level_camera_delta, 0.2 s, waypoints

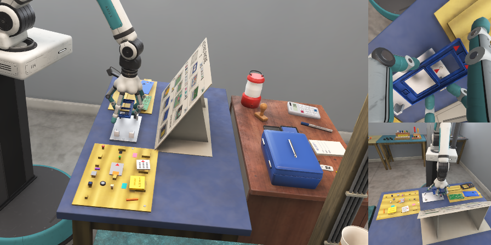R -140 737 1305, -4 100 4, 100 4 -1, 61, tips 0 -39 141, 99 -32 141, 22 31 140, -22 31 140, -98 -32 141. Base. Camera 786, 6 51 86, 99 -12 0

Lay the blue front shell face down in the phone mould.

R510501457500500500485t500504499i505498496m499497499r502496499l495498496 B500500500
